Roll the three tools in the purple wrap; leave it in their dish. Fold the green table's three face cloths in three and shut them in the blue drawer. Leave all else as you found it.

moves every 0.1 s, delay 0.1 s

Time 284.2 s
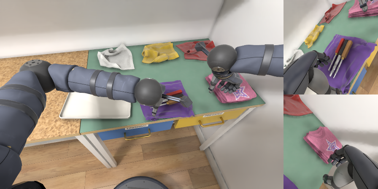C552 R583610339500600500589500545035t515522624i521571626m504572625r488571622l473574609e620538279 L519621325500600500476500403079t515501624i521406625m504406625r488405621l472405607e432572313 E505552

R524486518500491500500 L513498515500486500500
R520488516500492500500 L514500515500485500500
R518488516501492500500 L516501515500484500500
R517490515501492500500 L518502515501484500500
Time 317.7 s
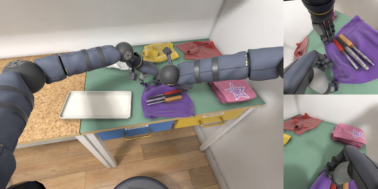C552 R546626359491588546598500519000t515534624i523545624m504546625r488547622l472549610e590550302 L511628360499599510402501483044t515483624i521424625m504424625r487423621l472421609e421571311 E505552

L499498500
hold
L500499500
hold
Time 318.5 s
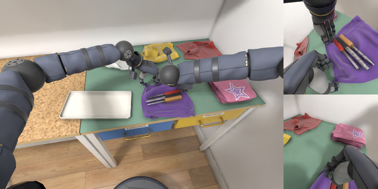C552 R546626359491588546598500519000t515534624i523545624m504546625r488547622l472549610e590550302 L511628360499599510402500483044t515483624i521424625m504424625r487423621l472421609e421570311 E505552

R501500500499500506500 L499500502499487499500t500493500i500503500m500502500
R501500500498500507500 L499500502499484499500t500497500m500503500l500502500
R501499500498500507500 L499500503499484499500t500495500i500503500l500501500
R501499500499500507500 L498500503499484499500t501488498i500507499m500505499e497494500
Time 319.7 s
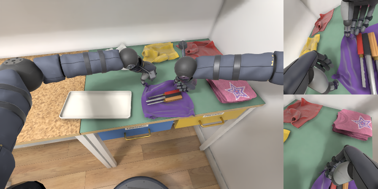C552 R546626359465584541593531518000t515534624i523545624m504546625r488547622l472549610e603552295 L509628363499600503437502422036t515479624i521428625m504428625r487427621l472425609e421570311 E505552

R501501500498500507500 L498502502498484499500
R501500500499500507500 L498502502498484499500
R501499500499500506500 L498503502499484499500
R501500500499500504500 L499506502500485499500
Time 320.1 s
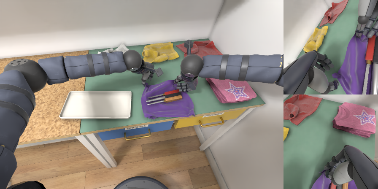C552 R546626359456581539590540517000t515534624i523545624m504546625r488547622l472549610e606553293 L508630364500600501458501409036t515479624i521428625m504428625r487427621l472425609e423571311 E505552

L499509502500487500500
L499511502500490500500
L499511501500493500500
L499509500500496500500
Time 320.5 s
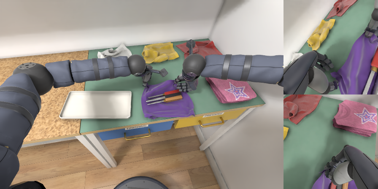C553 R546626359455581538589542517000t515534624i523545624m504546625r488547622l472549610e607553292 L508634365501600500473501404036t515479624i521428625m504428625r487427621l472425609e426575311 E505552

L500506500
hold
hold
hold
L500501500t500500501
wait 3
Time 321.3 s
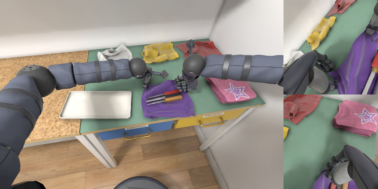C552 R546626359455581538589542517000t515534624i523545624m504546625r488547622l472549610e607553293 L508636365500600501474501403036t515478625i521428625m504428625r487427621l472425609e426576311 E505552

hold
Lt500494500i500504500m500505500r500505500l500505500
hold
Lt500493499i500504500m500505500r500505500l500505500
R500500500 L500502500t500494499i500504500m500505500r500505500l500505500
Lt500495500i500504500m500505500r500505500l500505500
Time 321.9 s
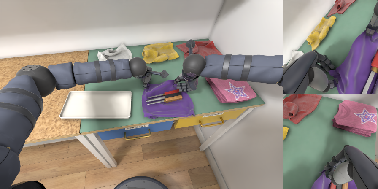C552 R546626359455581538589542517000t515534624i523545624m504546625r488547622l472549610e607553293 L508636365500600500474501403025t515473624i521432625m504433625r487433621l472430609e426576311 E505552

Li500504500m500505500r500505500l500505500
Lt500496500i500504500m500505500r500505500l500506500
Lt500494500i500504500m500505500r500505500l500506500
Lt500494500i500504500m500505500r500505500l500506500
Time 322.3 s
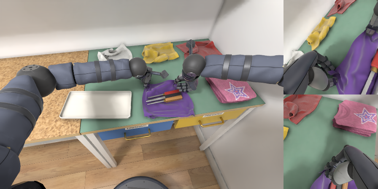C552 R546626359455581538589542517000t515534624i523545624m504546625r488547622l472549610e607553293 L508636365500600501474501403016t515469625i521437625m504440625r487439621l472438609e426576311 E505552

Lt500494500i500505500m500505500r500505500l500506500
Lt501493499i500505500m500505500r500505500l500506500
Lt501493499i500505500m500506500r500505500l500506500
Lt500493500i500505500m500506500r500505500l500506500
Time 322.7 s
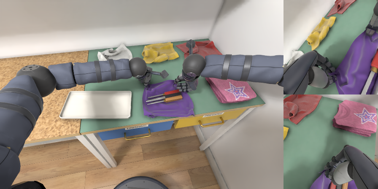C552 R546626359455581538589542517000t515534624i523545624m504546625r488547622l472549610e607553293 L508636365500600501474501403003t515463625i521443625m504446626r487446622l472445610e426576311 E505552

Lt500495500i500505500m500506500r500505500l500505500
Lt500493499i500506499r500505500
Lt500492499i500507499
Lt500496499
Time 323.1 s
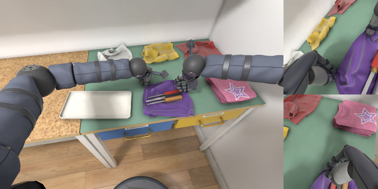C552 R546626359455581538589542517000t515534624i523545624m504546625r488547622l472549610e607553293 L508635365500600501474501403000t515460626i522447626m504451626r487452622l472451610e426576311 E505552

Lt501488496i499507498m500504498
Lt502479493i498512496m501506497
Lt503473490i498515494m501508496
hold
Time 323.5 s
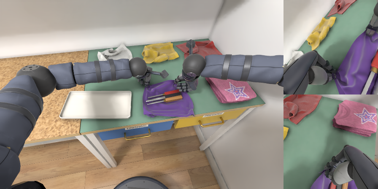C552 R546626359455581538589542517000t515534624i523545624m504546625r488547622l472549610e607553293 L508635365500600501474501403000t515459626i521448626m504452626r487453622l472451610e426576311 E505552

hold
Lt502475490
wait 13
L499500499
L499497498
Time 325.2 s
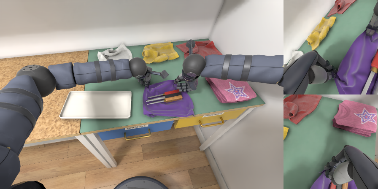C552 R546626359455581538589542517000t515534624i523545624m504546625r488547622l472549610e607553293 L508635365500600501474501403000t515457625i523448626m504455625r487453622l472451610e426576311 E505552

L499495498e498494501
L499493497
L499492495502500499500
L499492494503499499500
